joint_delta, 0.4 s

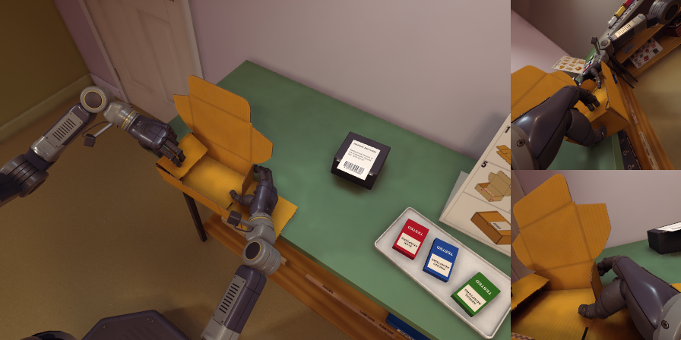R joints 44 30 -48 84 80 -38 1, 615 -108 844, 28 86 -43, 93 -13 35, 74, tips 21 4 125, 24 93 125, 7 93 125, -10 40 65, -21 40 59. L joints 38 58 -51 82 90 -79 -59, 543 94 879, 20 -29 -93, -8 95 -31, 43, tips 16 -22 124, 23 -81 126, 6 -78 125, -10 -42 61, -22 -40 55. Torso joints 440. Base. Camera 224 -458 1598, 47 37 -80, 59 -81 -3

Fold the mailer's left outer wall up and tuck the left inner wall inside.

R488495501465535492445503t493497499i501499500m500500500r500500499l500500500 L491506493486488501491499t500500500i500500500m500501500r500500500l500500500 B500500500
